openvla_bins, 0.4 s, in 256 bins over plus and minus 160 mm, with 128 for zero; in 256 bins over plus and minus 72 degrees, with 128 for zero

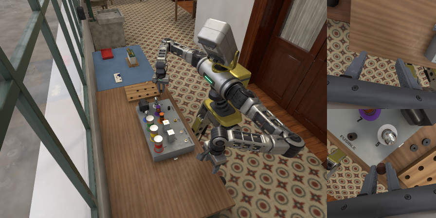R -15 -133 1378, 2 73 69, -98 -12 15, 18. L 221 260 904, 1 73 68, -33 -64 69, 60. Base. Camera 1020, -2 -73 -69

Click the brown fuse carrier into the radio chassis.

161 163 92 128 128 128 1 128 128 128 128 128 128 139 128 128 128
